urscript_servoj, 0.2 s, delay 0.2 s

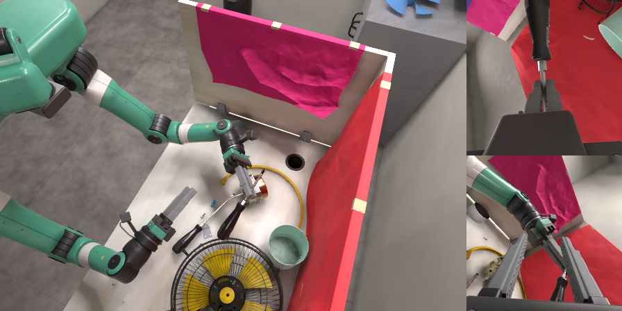R joints -3 17 103 -94 71 -115, 406 52 983, 27 96 11, 53 -24 81, 48. L joints 13 31 77 -90 62 -23, 562 112 985, 64 -76 15, 56 32 -77, 5. Torso joints 153. Base. Camera 640 -187 1714, -20 46 -86, 92 39 0
servoj([-0.0547, 0.3002, 1.7905, -1.6384, 1.2355, -2.0123]) # right
rq_move(103) # right
servoj([0.2321, 0.5416, 1.3525, -1.5735, 1.0826, -0.3940]) # left
rq_move(238) # left
set_torso([0.153])
set_base([0.000, 0.000, 0.0000])

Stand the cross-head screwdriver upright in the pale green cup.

servoj([-0.0534, 0.3022, 1.7887, -1.6328, 1.2386, -2.0147]) # right
servoj([0.0798, 0.8605, 1.2443, -2.1921, 1.0338, -0.3247]) # left
rq_move(255) # left
